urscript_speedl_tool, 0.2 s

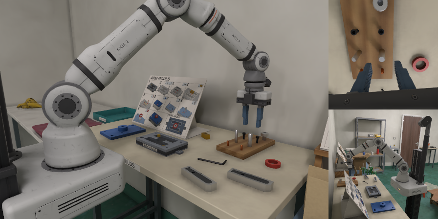R 326 229 800, 0 100 -1, 67 -1 -74, 40. Camera 344, 0 21 98, 100 2 0

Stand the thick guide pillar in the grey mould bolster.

speedl(in_tool([0.005, -0.012, 0.097, 0.00, 0.00, 0.00]), a=5)
rq_move(185)
